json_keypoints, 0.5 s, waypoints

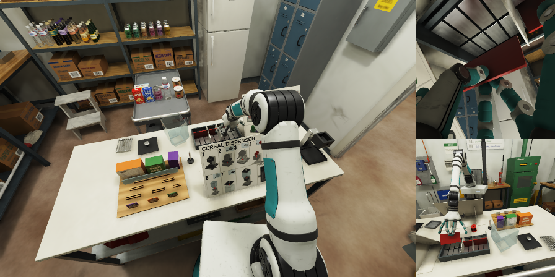R 777 106 132, 53 1 -85, 81 29 51, 1, tips 0 -7 146, 89 -29 145, 5 7 148, -6 7 147, -89 -29 145. Base. Camera 21 193 854, 65 4 -76, 7 -100 0
{"arm": {"points": [714.3, 104.7, 233.8, 768.9, 103.1, 126.5, 785.9, 109.1, 137.1], "thumb": [0.0, -7.0, 146.0], "index": [89.4, -28.7, 144.6], "middle": [5.3, 7.2, 148.0], "ring": [-6.1, 7.2, 146.9], "little": [-89.4, -28.6, 144.6]}, "base": [0.0, 0.0, 0.000]}

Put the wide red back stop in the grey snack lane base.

{"arm": {"points": [713.7, 109.7, 217.8, 765.5, 104.8, 108.9, 786.5, 112.8, 121.5], "thumb": [0.0, 11.0, 133.9], "index": [89.1, -28.5, 144.7], "middle": [-8.5, -9.0, 134.0], "ring": [5.5, -7.3, 135.0], "little": [-89.4, -28.5, 144.6]}, "base": [0.2, -0.1, 0.000]}
